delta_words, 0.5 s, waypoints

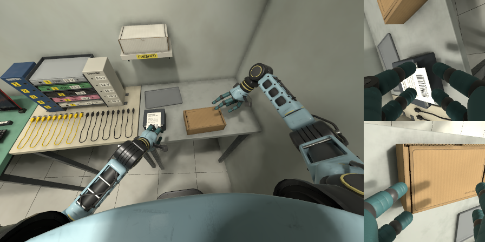R 232 542 435, -41 91 -8, -89 -42 -16, 79, tips 19 -28 133, 19 68 131, -19 69 130, -19 -22 127. L -117 551 277, 21 71 68, -22 71 -67, 18, tips 18 17 131, 19 -17 131, -19 -18 131, -19 17 131. Base. Head -7 57. Camera 1479, 0 84 54, 100 0 0

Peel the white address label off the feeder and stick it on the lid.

R right 1 away 1 cw 1 close 1t500501500i500500499r500499500 L left 31 down 27 near 5 tipaway 10 ccw 22 tipright 2 open 1t500499501i500500500m500500500r500500500 B500500500
